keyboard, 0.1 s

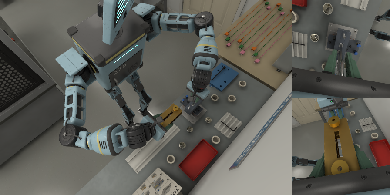R 19 787 296, 57 62 54, 68 1 -73, 58. L 192 889 458, -1 100 -1, -69 0 73, 22. Base. Camera 1086, -8 88 47, 100 9 0

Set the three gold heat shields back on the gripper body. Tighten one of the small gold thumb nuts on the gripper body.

R> x10 L> r8
